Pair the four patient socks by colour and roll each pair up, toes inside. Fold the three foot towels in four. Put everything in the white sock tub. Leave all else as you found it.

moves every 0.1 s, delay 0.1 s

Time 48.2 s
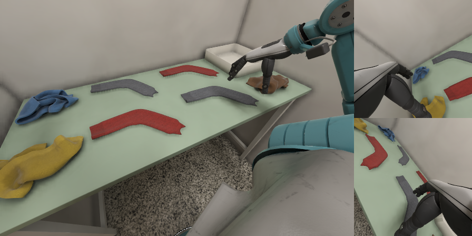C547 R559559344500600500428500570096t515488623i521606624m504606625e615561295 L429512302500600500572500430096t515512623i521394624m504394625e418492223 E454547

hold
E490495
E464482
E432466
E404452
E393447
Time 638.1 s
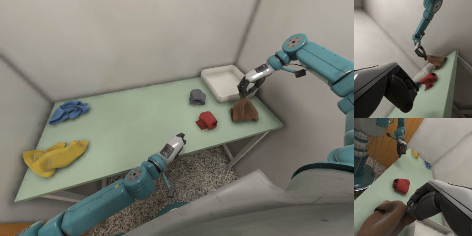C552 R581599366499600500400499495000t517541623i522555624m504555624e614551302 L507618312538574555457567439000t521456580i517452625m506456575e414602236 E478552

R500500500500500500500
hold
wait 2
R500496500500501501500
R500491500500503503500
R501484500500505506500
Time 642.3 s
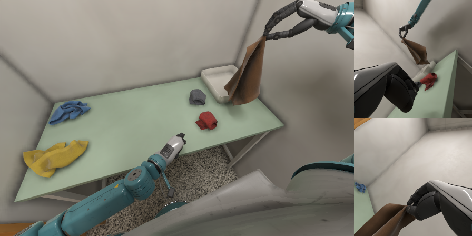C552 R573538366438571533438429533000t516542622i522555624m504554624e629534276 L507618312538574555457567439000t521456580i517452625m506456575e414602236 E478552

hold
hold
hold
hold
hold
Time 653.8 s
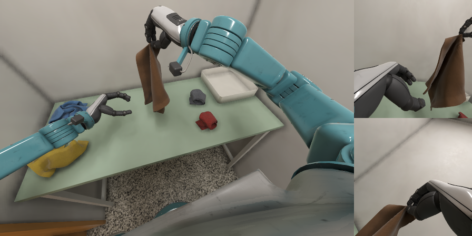C552 R483539354450567556455425550000t516543622i522555624m504554624e582560322 L451592342587539530525517405050t515486625i521421625m504421625e381565242 E478552

L504501513490498490500
L503501510493498493500
L502501507495498496500
L501501503497499498500
hold
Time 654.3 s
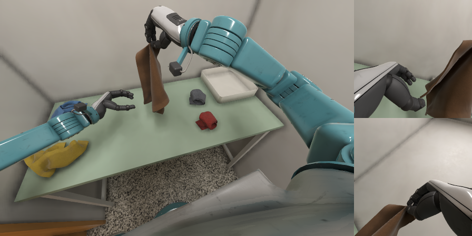C552 R483539354450567555455425550000t516543622i522555624m504554624e582560322 L453592347591531528530500404050t515486625i521421625m504421625e383561248 E478552

hold
L500499500
hold
hold
hold
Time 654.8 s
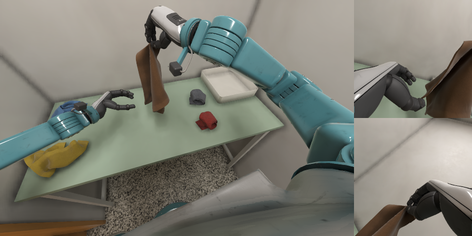C552 R483539354450567555455425550000t516543622i522555624m504554624e582560322 L453592347591531528530500404050t515486625i521421625m504421625e384561249 E478552

hold
hold
hold
L503501500500498500500
L506502501500496500500
L509503502500493500500
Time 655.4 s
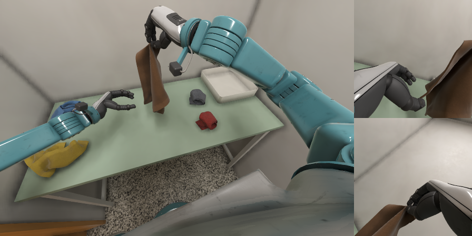C552 R483539354450567555455425550000t516543622i522555624m504554624e582560322 L454592347590531530531500405050t515486625i521421625m504421625e384562248 E478552

L511503502500491500500
L513503503500490500500
L514503504500490500500e518529497
L514504505501491500500e518525500
L513503505501492500500e519522501
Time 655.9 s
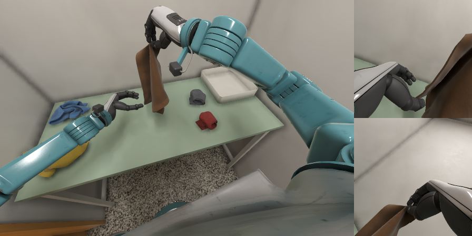C552 R483539354450567555455425550000t516543622i522555624m504554624e582560322 L460594349584531544546500411050t515486625i521421625m504421625e390576246 E478552

L513503506500493500500e519520503
L513502507500494500500
L512503508500495500500
L510503507500496500500
L508502506
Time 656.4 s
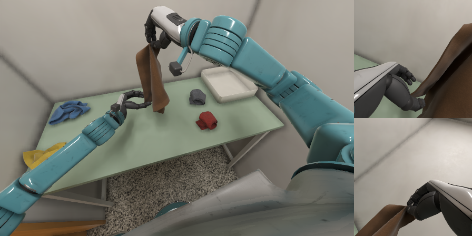C552 R483539354450567555455425550000t516543622i522555624m504554624e582560322 L466595353579531553556500417050t515486625i521421625m504421625e400586248 E478552

L506502504500499500500
hold
hold
hold
hold
Lt500495500i500505500m500505500
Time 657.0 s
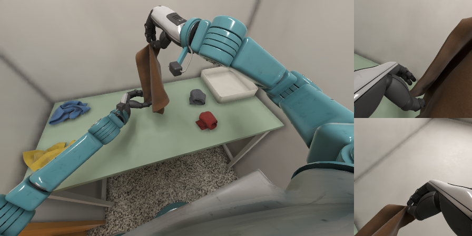C552 R483539354450567555455425550000t516543622i522555624m504554624e582560322 L468596354578531554557500418050t515486625i521421625m504421625e403588249 E478552

hold
Lt500495500i500505500m500505500
Lt500496500i500505500m500505500
Lt500496500i500505500m500505500
Lt500496500i500505500m500505500
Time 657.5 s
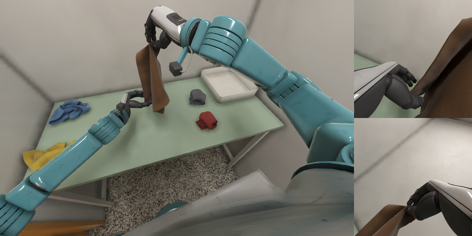C552 R483539354450567555455425550000t516543622i522555624m504554624e582560322 L468596354578531554557500418038t515480625i521427625m504427625e403588249 E478552

Lt500495500i500505500m500505500
Lt500495500i500505500m500505500
Lt500495500i500505500m500505500
Lt500495500i500505500m500505500
Lt500495500i500505500m500505500
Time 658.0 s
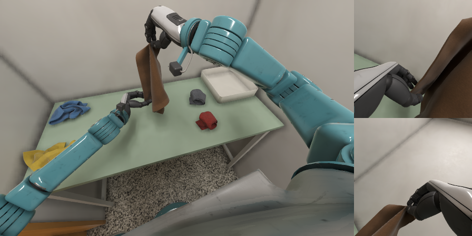C552 R483539354450567555455425550000t516543622i522555624m504554624e582560322 L468596354578531554557500418023t515473625i521435625m504435625e403588249 E478552

Lt500495500i500506500m500505500
Lt500495500i500506500m500505500
Lt500495500i500506500m500505500
Lt500495500i500506500m500505500
Lt500494500i500506500m500505500
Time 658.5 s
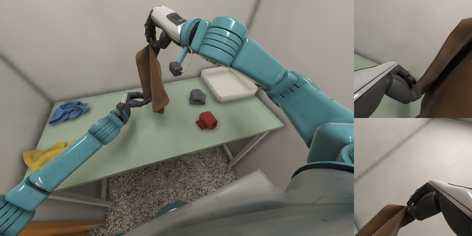C552 R483539354450567555455425550000t516543622i522555624m504554624e582560322 L468596354578531554557500418008t516466625i521444626m504443625e403588249 E478552

Lt499494500i500506499m500505500
Lt499493499i500507498m500506499
Lt499494499m500506499
Lt500490497m500503498
Lt501482494i498511496m500504497
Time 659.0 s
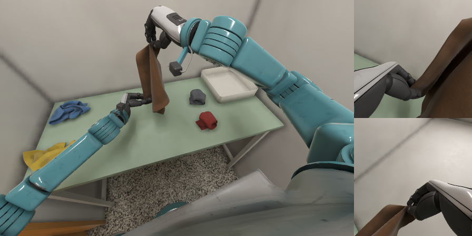C552 R483539354450567555455425550000t516543622i522555624m504554624e582560322 L468596354578531554557500418001t515464626i522448626m504449626e403588249 E478552

Lt502475491i498516494m501507496
Lt502474490i498517493
hold
hold
hold
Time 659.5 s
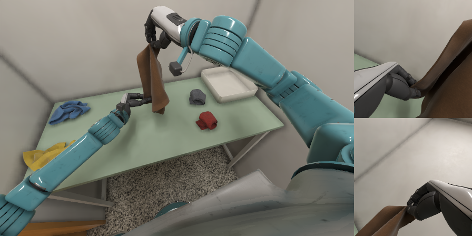C552 R483539354450567555455425550000t516543622i522555624m504554624e582560322 L468596354578531554557500418000t514462625i522450626m505449626e403588249 E478552

hold
hold
hold
hold
hold
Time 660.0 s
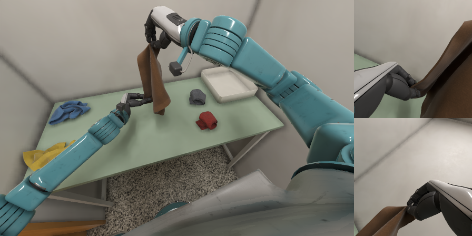C552 R483539354450567555455425550000t516543622i522555624m504554624e582560322 L468596354578531554557500418000t514462625i521450626m505449626e403588249 E478552

hold
hold
hold
hold
hold
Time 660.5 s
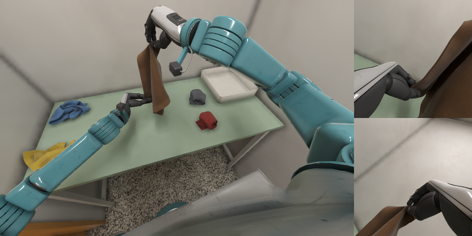C552 R483539354450567555455425550000t516543622i522555624m504554624e582560322 L468596354578531554557500418000t514462625i521450626m505449626e403588249 E478552

hold
hold
hold
hold
hold
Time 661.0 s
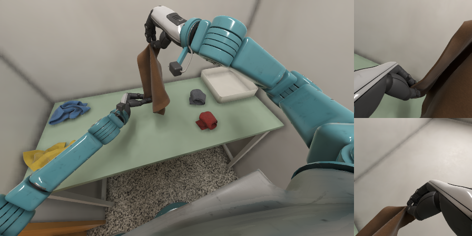C552 R483539354450567555455425550000t516543622i522555624m504554624e582560322 L468596354578531554557500418000t514462625i521450626m505449626e403588249 E478552

hold
hold
hold
hold
hold
hold
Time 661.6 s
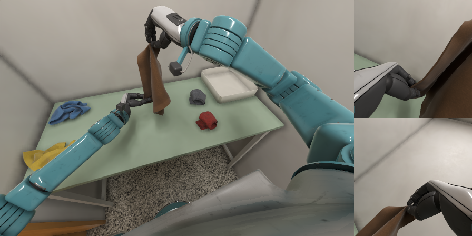C552 R483539354450567555455425550000t516543622i522555624m504554624e582560322 L468596354578531554557500418000t514462625i521450626m505449626e403588249 E478552

hold
hold
hold
hold
hold
hold
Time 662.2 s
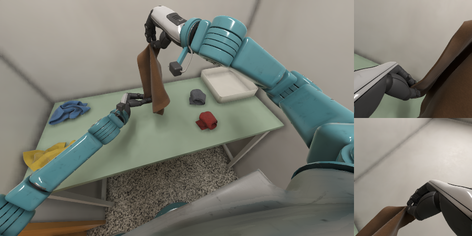C552 R483539354450567555455425550000t516543622i522555624m504554624e582560322 L468596354578531554557500418000t514462625i521450626m505449626e403588249 E478552

R501500500
R502501501500501499500 L497497499500501502500
R504502502499501499500 L493494498499501504500
R506504502498503498500 L488490497499503507500
R508506503497504498500 L484487495499504510500
R509507503497505497500 L482484494499505513500
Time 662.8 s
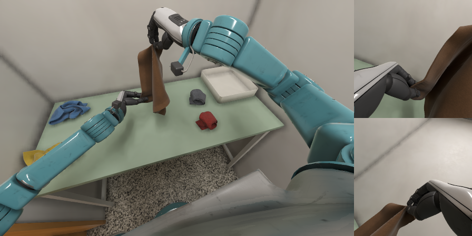C552 R485540355453569556455427552000t516542622i522555624m504554624e583560322 L464593353577537552554504416000t514462625i521450626m505449626e399583250 E478552

R510508503497505497500 L481483493499505514500
R509508503497505497500 L481483493499504514500e477462502
R508508503496505497500 L482483493499504514500e480464500
R507508503496504498500 L483483494499503514500e484467500
R506509502497504498500 L485484494499502514500m500508496
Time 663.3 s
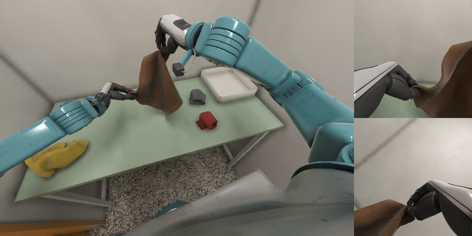C552 R490544356462574555457433560000t516542622i522555624m504554624e584560322 L454585350569556545546515412000t514462625i521450626m505449626e387566250 E478552

R505509502497504497500 L487483494500502514500
R503508501497504497500 L488483495500501514500
R502508501497504498500 L489484495500501514500
R502509501497504498500 L490485494501501514500
R502509501496503498500 L490485494501500514500
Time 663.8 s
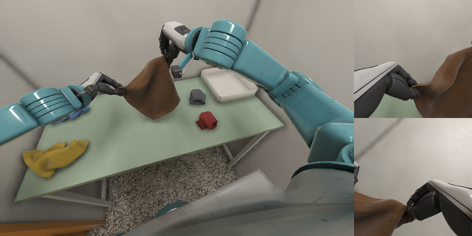C552 R492549357468579553459438567000t516542622i522555624m504554624e583560322 L447577347554572544538526411000t514462625i521449626m505449626e382553250 E478552

R501509501497503498500e499498501 L490485494501500514500
R501509501497503498500e498499501 L491484495501501514500
R502509501497503498500e497501501 L492485495502501514500
R502509501497503498500e497502501 L492486495502500514500
R501509501497503499500 L493485495502500514500
